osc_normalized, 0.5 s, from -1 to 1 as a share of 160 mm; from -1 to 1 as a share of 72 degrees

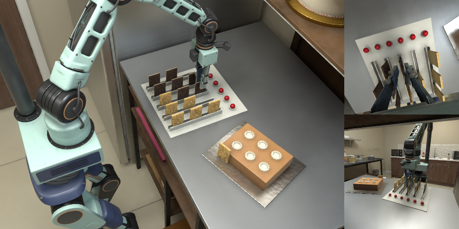R 551 87 85, -1 0 -100, 0 -100 0, 22. Base. Camera 6 -821 1140, 27 58 -77, 91 -42 1

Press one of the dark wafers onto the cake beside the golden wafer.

[-0.001, -0.001, -0.003, 0.000, 0.000, 0.000, 0.88, 0.000, 0.000, 0.000]
